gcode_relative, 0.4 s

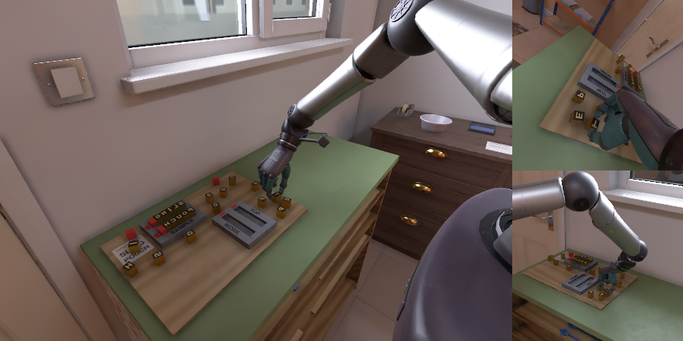R 562 -155 898, -1 -1 -100, 3 100 -1, 13, tips 15 27 124, 15 67 125, 6 43 74, -10 40 66, -21 39 59. Base. Camera 140 307 1361, 63 -57 -52, -68 -73 -2

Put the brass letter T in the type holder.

G91 G1 X0.0 Y0.0 Z0.0 A0.0 B0.0 C0.0 S0.3
M100 (thumb) 1.1 11.3 -2.4
M100 (index) 1.1 -9.1 -2.4
M100 (middle) 0.1 -0.1 -2.8
M100 (ring) -0.2 -0.1 -3.8
M100 (little) -0.2 0.1 -3.5
